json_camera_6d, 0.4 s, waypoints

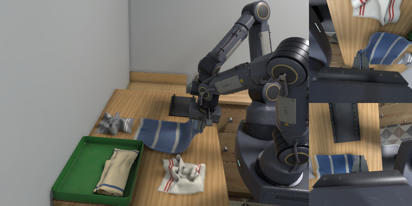R 209 8 1293, -7 70 71, 98 16 -7, 3. L 181 101 1108, -6 67 74, -98 -16 7, 3. Base. Camera 706, 2 -89 -46
{"right": {"position": [0.209, 0.008, 1.293], "rotation": [0.160, -0.693, 0.703, 0.985, 0.160, -0.067], "gripper": 0.003}, "left": {"position": [0.181, 0.101, 1.108], "rotation": [-0.166, 0.720, -0.674, -0.984, -0.162, 0.070], "gripper": 0.003}, "base": [0.000, 0.000, 0.000]}

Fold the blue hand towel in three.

{"right": {"position": [0.214, -0.010, 1.287], "rotation": [0.160, -0.694, 0.702, 0.985, 0.158, -0.068], "gripper": 0.000}, "left": {"position": [0.186, 0.083, 1.101], "rotation": [-0.166, 0.719, -0.675, -0.984, -0.160, 0.072], "gripper": 0.002}, "base": [0.000, 0.000, 0.000]}
